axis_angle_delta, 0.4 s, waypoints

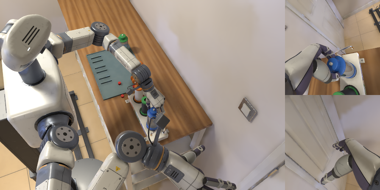R 435 -504 666, 88 0 -48, 6 -99 12, 96, tips 15 -12 123, 21 106 124, 4 106 125, -13 107 122, -28 104 102. L 501 -22 186, 0 1 -100, -42 91 1, 48, tips 15 -15 124, 24 -78 126, 6 -79 125, -10 -40 66, -22 -39 60. Base. Camera 183 -637 1269, 23 54 -81, 93 -37 1

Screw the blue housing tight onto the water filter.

right position: 0.0 0.0 -0.1
left position: 0.1 -0.1 0.0; rotation: 0.00 0.00 1.00 44.9; gripper: 4.8; thumb: 0.0 0.0 0.0; index: 0.0 0.1 0.0; ring: 0.0 -0.1 -0.2; little: 0.0 0.0 0.0
